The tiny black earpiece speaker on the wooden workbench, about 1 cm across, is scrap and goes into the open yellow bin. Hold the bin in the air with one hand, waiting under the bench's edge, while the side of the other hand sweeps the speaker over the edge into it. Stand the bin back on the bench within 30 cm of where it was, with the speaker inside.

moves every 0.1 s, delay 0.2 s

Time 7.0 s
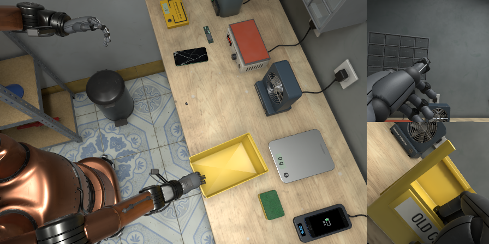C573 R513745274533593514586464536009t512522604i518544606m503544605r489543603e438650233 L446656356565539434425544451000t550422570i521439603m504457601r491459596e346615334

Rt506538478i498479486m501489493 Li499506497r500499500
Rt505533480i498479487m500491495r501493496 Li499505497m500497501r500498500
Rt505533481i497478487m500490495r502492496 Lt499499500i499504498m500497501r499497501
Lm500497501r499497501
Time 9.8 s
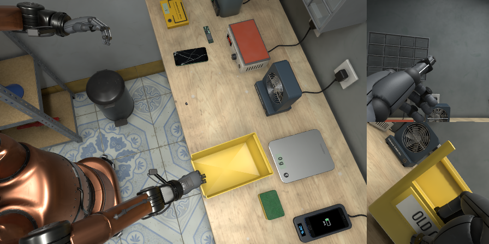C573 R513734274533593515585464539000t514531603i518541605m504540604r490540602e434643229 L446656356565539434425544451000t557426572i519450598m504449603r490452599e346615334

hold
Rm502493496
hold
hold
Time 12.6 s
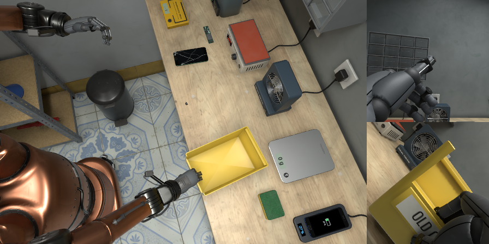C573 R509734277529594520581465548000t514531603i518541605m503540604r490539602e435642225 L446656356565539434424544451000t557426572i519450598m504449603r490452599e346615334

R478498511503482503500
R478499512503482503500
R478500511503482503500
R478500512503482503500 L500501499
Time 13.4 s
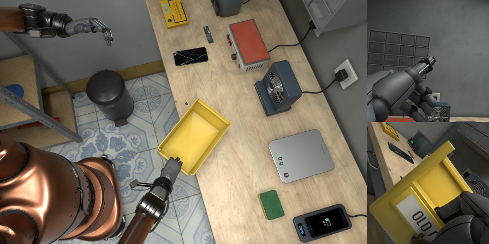C573 R489735288503594534550469581000t514531603i518541605m503540604r490539602e441661194 L447658356565538434425542450000t557426572i519450598m504449603r490452599e347615335

R479499513504482503500 L530539497490492504500
R478499513504482503500 L532540497489492504500
R478499513503482504500 L532541497489492505500
R478499513503482504500 L532541497490492505500
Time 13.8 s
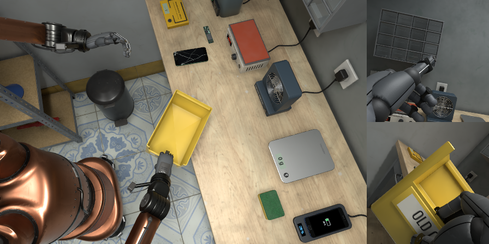C573 R480734292489592537530468590000t514531603i518541605m503540603r490538602e444684186 L459672355570533436428531438000t557426572i519450598m504449603r490452599e355619340

R478500513504482504500t501533480i497476485m501493495r500497498 L532540496490492505500
R478505512504483503500 L532540496489492505500
R483522510503487503500 L532540496489491504500
R488538507502490502500e498536517 L532541496490491504500
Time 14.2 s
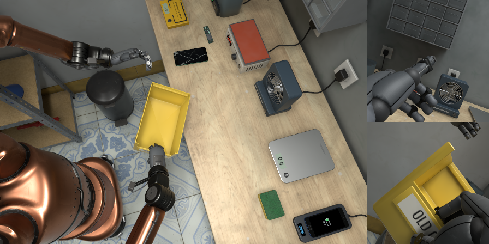C573 R470735298474590535507465594000t514531603i518541605m503539603r490537601e445696191 L473690353574529439434514426000t557426572i519450598m504449603r490452599e370627347

R493548503 L532541497490492505500
R498550501502499500500 L532540497489492505500
R499552499 L532540496489491505500
R500551499501500500500 L532540496490491505500
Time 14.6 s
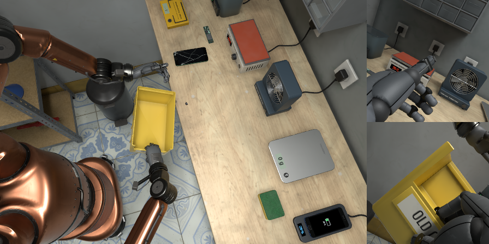C573 R466752301467589533497464593000t514531603i518541605m503539603r490538601e444709198 L488707352579525444443497418000t557426572i519450598m504449603r490452599e386639350

R502548500 L532540496490492505500e530535495
R506543502 L531539496490493504500e528537495
R516529505 L529538497492494503500e526538493
R524514507 L526535497495495502500
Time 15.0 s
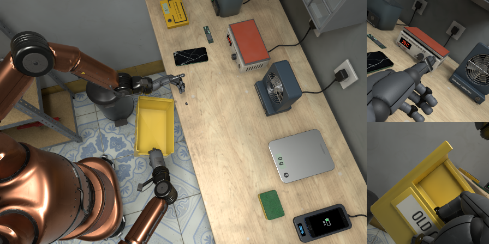C573 R466774301467588533496464593000t513531603i518541605m503540603r489539602e441721203 L502725351584522450454480413000t557426572i519450598m504449603r490452599e400653348

R525503507 L519528498497497502500
R520499505 L513518498498498501500
R511497503 L506508499
hold
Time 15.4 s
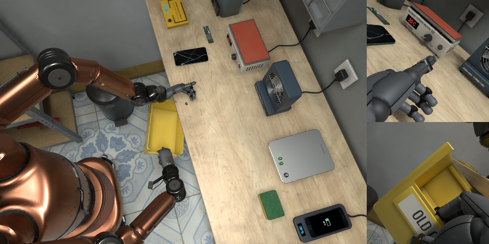C573 R476780303467588533497464593000t513531603i518541605m503539603r490537601e440724217 L513739350586522454460472413000t557426572i519450598m504449603r490452599e409668345

R500498500502500500500
hold
hold
hold
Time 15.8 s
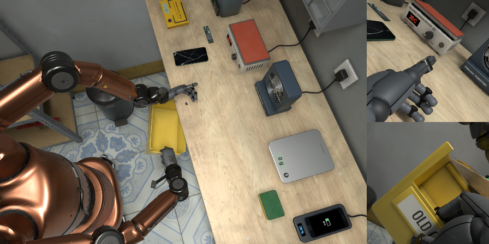C573 R477780304467588533497464593000t513531603i518541605m503539603r490538601e441723221 L514740349586521454461471413000t557426572i519450598m504449603r490452599e411671344

R500498499
hold
R500497499t501533481i497475484r501498499 L499499500
hold
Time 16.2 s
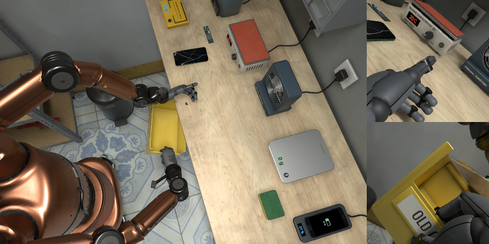C573 R478780304467588533497464593000t513531603i518541605m503539603r490538601e441723221 L514740349586521454461471413000t557426572i519450598m504449603r490452599e411671344

hold
hold
hold
hold
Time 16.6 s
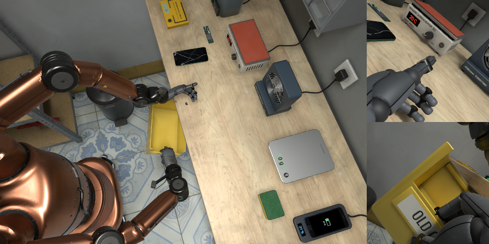C573 R478780304467588533497464593000t513531603i518541605m503539603r490538601e441723221 L514740350586521454461471413000t557426572i519450598m504449603r490452599e411671344

hold
hold
hold
Rm501493496r500499499
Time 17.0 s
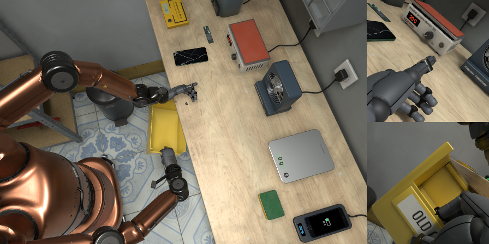C573 R478780304467588533497464593000t513531603i518541605m503539603r490538601e441723221 L514740350586521454461471413000t557426572i519450598m504449603r490452599e411671344

hold
hold
R499499499502500501500m498495498
hold
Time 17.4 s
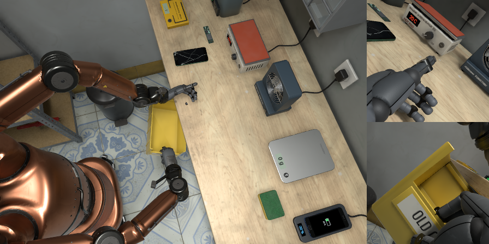C573 R478780304467588533497464593000t513531603i518541605m506540603r490538601e441723221 L514740350586521454461471413000t557426572i519450598m504449603r490452599e411671344

hold
R500498500m499494496r500499500
hold
hold
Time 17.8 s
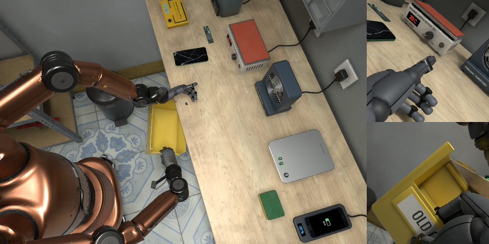C573 R477780304466588533497463593000t513531603i518541605m504540604r490539601e441724221 L514740350586521454461471413000t557426572i519450598m504449603r490452599e411671344

Rm501493495r500498499
hold
hold
hold
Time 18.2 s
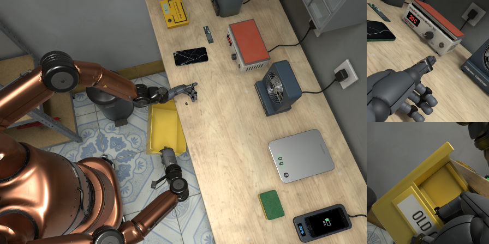C573 R477780304466588533497463593000t513531603i518541605m503539603r489538602e441723221 L514740350586521454461471413000t557426572i519450598m504449603r490452599e411671344

hold
hold
hold
hold
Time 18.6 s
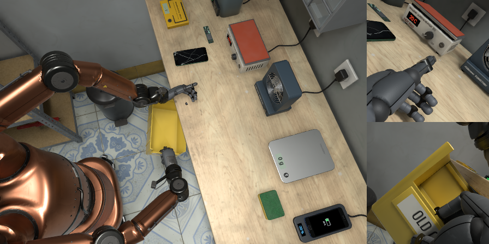C573 R477780304466588533497463593000t513531603i518541605m504540603r489538601e441723221 L514740350586521454461471413000t557426572i519450598m504449603r490452599e411671344

hold
hold
hold
hold
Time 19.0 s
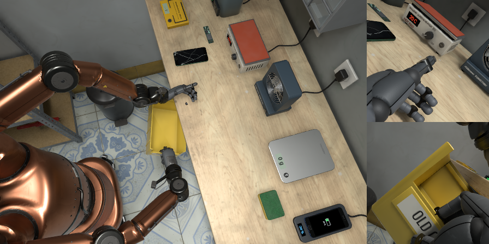C573 R477780304466588533497463593000t513531603i518541605m504540603r489538601e441723221 L514740350586521454461471413000t557426572i519450598m504449603r490452599e411671344

hold
hold
Rt500533480i497474483m500494496
hold
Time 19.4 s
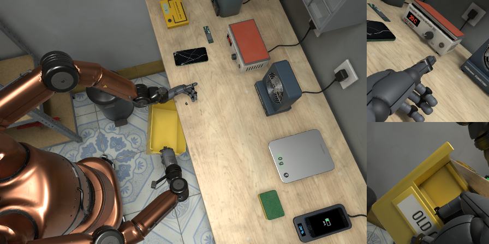C573 R477780304466588533497463593000t513531603i518541605m504540603r489538601e441723221 L514740350586521454461471413000t557426572i519450598m504449603r490452599e411671344

hold
hold
L500504498
L501510496
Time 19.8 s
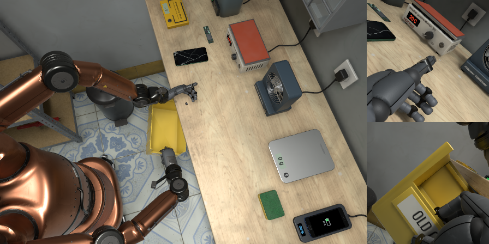C573 R477780304466588533497463593000t513531603i517541605m502539603r489538601e441723221 L514740350586521454461471413000t557426572i519450598m504449603r490452599e411671344

Rm502493496r501498500 L502514495
L503515496
L502515496
L501516495499500501500
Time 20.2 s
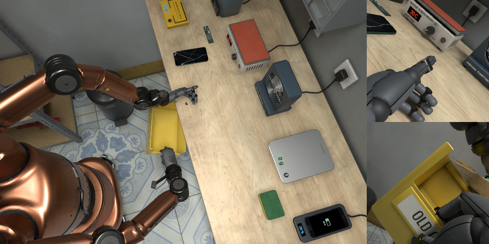C573 R477780304466588533497463593000t513531603i517541605m503540603r489538602e441723221 L514745348586521454461471413000t557426572i519450598m504449603r490453599e412674343

L501516495
Rm500494496
hold
hold
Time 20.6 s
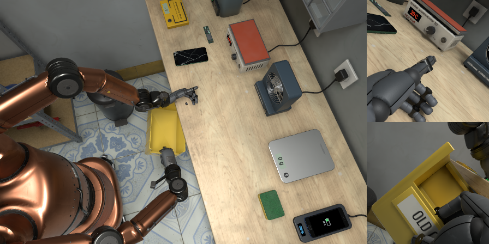C573 R477780304466588533497463593000t513531603i517541605m504540604r490538602e441723221 L515746348587522456462474412000t557426572i519450598m504449603r492455598e413676341

hold
hold
hold
Rm502493496r500498499
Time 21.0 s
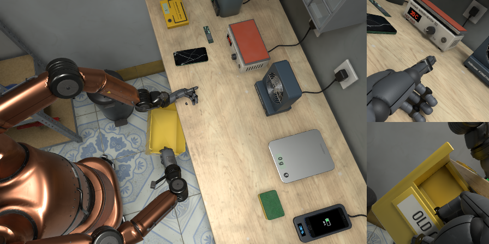C573 R477780303466588533497463593000t513531603i517541605m502539603r490538602e441723221 L515746348587522456462474411000t557426572i519450598m504449603r492455598e413676341

hold
hold
hold
hold
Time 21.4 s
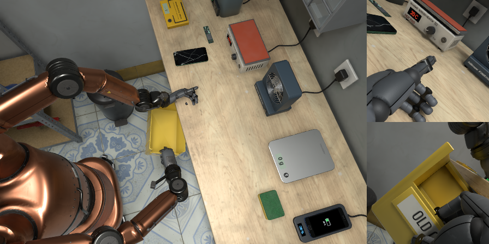C573 R477780303466588533497463593000t513531603i517541605m503539603r489538602e441723221 L515746348587522456462474411000t557426572i519450598m504449603r492455598e413676341

hold
hold
hold
hold
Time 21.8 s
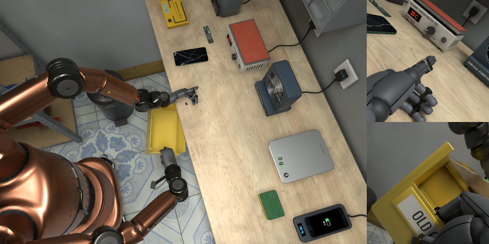C573 R477780303466588533497463593000t513531603i517541605m503539604r489538602e441723221 L515746348587522456462474411000t557426572i519450598m504449603r492455598e413676341

hold
hold
hold
hold
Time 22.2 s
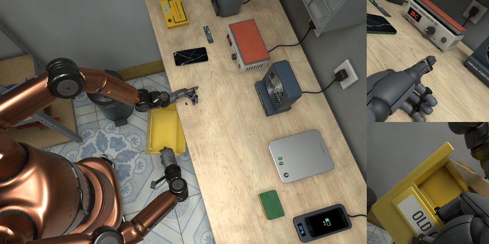C573 R477780303466588533497463593000t513531603i517541605m503539604r489538602e441723221 L515746348587522456462474411000t557426572i519450598m504449603r492455598e413676341

hold
hold
hold
Rt499533481i497473482
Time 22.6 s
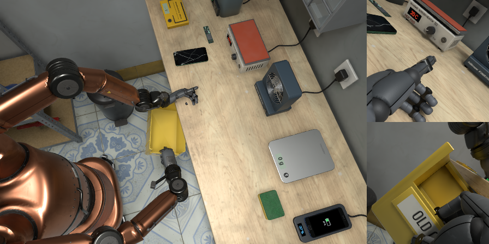C573 R477780303466588533497463593000t513531603i517541605m503539604r489538602e441723221 L515746348587522456462474411000t557426572i519450598m504449603r492455598e413676341

hold
hold
hold
hold
